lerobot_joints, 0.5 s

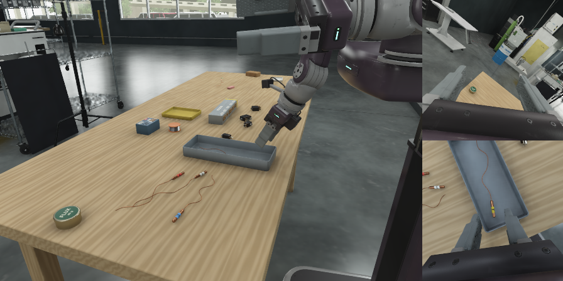R joints -57 17 89 52 120 -33 136, 334 39 90, 43 -20 -88, -42 -91 0, 44. L joints 66 -4 49 127 -60 -82 -149, 361 400 414, 99 12 -7, 14 -90 41, 94. Torso joints 873. Base. Camera 315 827 431, 20 -89 -41, -98 -21 -2
{"right_j1.pos": -57.0, "right_j2.pos": 16.5, "right_j3.pos": 88.8, "right_j4.pos": 52.4, "right_j5.pos": 119.6, "right_j6.pos": -33.2, "right_j7.pos": 136.3, "right_grip.pos": 46, "left_j1.pos": 66.3, "left_j2.pos": -4.2, "left_j3.pos": 48.6, "left_j4.pos": 127.0, "left_j5.pos": -60.0, "left_j6.pos": -81.6, "left_j7.pos": -148.6, "left_grip.pos": 100, "t1.pos": 873.0, "forward.pos": 0.0, "left.pos": 0.0, "turn_left.pos": 0.0}

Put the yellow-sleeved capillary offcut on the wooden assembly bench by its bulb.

{"right_j1.pos": -51.6, "right_j2.pos": 31.6, "right_j3.pos": 85.9, "right_j4.pos": 43.3, "right_j5.pos": 111.5, "right_j6.pos": -29.8, "right_j7.pos": 140.2, "right_grip.pos": 23, "left_j1.pos": 66.3, "left_j2.pos": -4.3, "left_j3.pos": 48.5, "left_j4.pos": 127.1, "left_j5.pos": -60.1, "left_j6.pos": -81.6, "left_j7.pos": -148.6, "left_grip.pos": 100, "t1.pos": 872.5, "forward.pos": 0.2, "left.pos": -0.2, "turn_left.pos": 0.0}
